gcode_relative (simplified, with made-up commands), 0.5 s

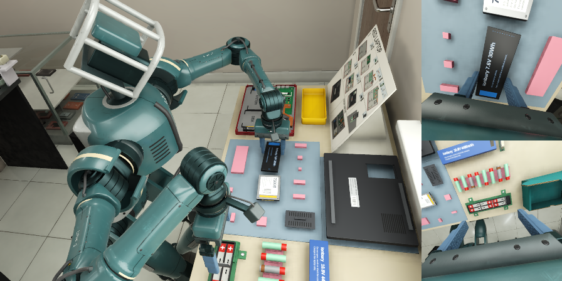R 351 -325 254, -1 0 -100, 0 -100 0, 110. L 410 186 22, -1 0 -100, -100 5 1, 55. Base. Camera 507 -690 866, -26 71 -66, 97 21 -15

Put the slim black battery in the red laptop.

T2 G91 G1 X-5.4 Y20.0 Z33.2 A0.0 B0.0 C0.0 S50.4
